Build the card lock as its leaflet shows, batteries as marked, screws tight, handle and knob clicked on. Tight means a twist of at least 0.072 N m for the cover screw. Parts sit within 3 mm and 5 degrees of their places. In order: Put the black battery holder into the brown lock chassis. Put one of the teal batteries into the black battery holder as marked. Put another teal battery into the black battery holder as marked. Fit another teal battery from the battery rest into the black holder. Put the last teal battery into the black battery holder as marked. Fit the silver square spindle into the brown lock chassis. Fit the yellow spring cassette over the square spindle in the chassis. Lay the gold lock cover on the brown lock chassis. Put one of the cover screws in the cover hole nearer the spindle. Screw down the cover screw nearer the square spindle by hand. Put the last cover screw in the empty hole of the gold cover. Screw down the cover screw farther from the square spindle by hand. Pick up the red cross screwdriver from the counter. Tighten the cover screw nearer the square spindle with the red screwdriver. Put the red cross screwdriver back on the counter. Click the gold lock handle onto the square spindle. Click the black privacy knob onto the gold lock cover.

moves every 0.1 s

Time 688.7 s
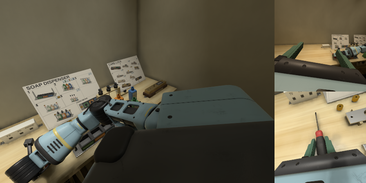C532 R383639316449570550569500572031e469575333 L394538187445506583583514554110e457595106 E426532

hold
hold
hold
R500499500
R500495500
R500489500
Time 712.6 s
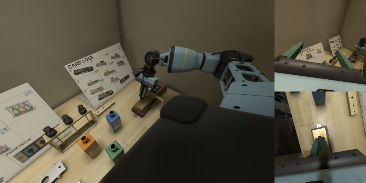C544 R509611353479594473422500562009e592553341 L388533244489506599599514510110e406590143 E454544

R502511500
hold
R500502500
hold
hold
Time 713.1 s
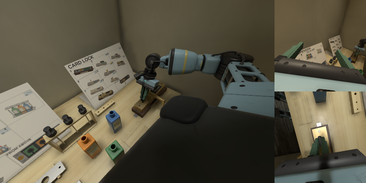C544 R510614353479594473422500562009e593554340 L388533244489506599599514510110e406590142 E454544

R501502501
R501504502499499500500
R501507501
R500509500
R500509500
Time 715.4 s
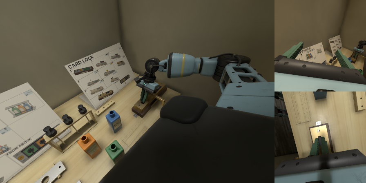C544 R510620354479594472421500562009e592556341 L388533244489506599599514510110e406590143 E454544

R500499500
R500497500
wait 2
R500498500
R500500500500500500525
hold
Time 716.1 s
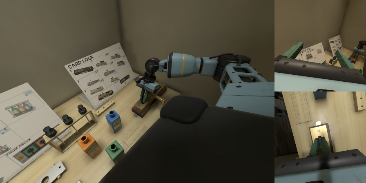C544 R510620354479594473421500562011e592556340 L388533244489506599599514510110e406590142 E454544

hold
hold
hold
R501497500
R500491500
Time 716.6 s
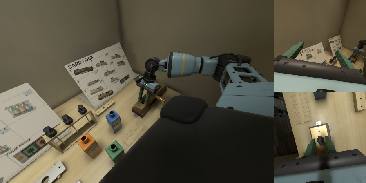C544 R510618354479594473421500562034e592556340 L388533244489506599599514510110e406590142 E454544

R500482500
R500474500
R502468502
R504464505500500500536
R507459509e502487500
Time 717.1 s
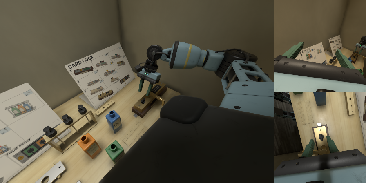C544 R511604355479594473421500562042e594552340 L388533244489506599599514510110e406590142 E454544

R510455513
R510456514
R510460512
R507470509
R504482506
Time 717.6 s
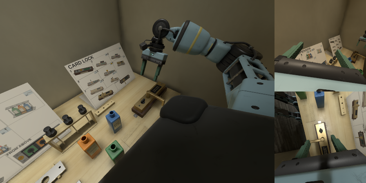C544 R516581362479594473421500562070e594547340 L388534244489506599599514510110e406590143 E454544

R502492503
hold
hold
hold
hold
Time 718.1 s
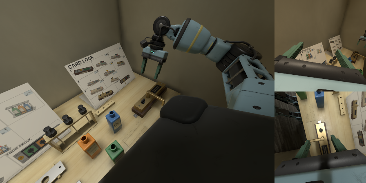C544 R517580362479594473421500562070e593547341 L388533244489506599599514510110e406590143 E454544

hold
hold
hold
hold
hold
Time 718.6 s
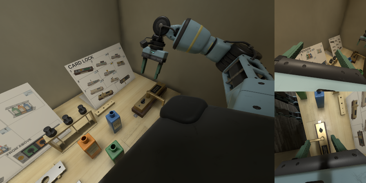C544 R517580362479594473421500561070e593547341 L388533244489506599599514510110e406590143 E454544

done
